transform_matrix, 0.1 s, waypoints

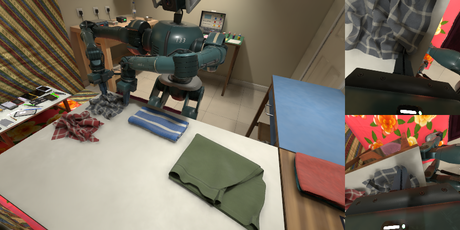R 306 -290 779, 6 14 -99, -99 16 -3, 2. L 312 -143 779, 9 -14 -99, -100 -3 -9, 2. Base. Camera 889 336 1275, -73 -27 -62, -40 91 7
right matrix: -0.152 -0.987 0.057 0.306 -0.977 0.159 0.139 -0.290 -0.146 -0.035 -0.989 0.779; gripper: 0.002
left matrix: 0.020 -0.996 0.089 0.312 -0.990 -0.032 -0.138 -0.143 0.140 -0.085 -0.986 0.779; gripper: 0.002
base: 0.000 0.000 0.000

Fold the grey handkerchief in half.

right matrix: -0.168 -0.985 0.039 0.316 -0.976 0.172 0.136 -0.286 -0.141 -0.016 -0.990 0.819; gripper: 0.004
left matrix: 0.020 -0.997 0.077 0.312 -0.990 -0.030 -0.137 -0.143 0.139 -0.073 -0.988 0.819; gripper: 0.003
base: 0.000 0.000 -0.001
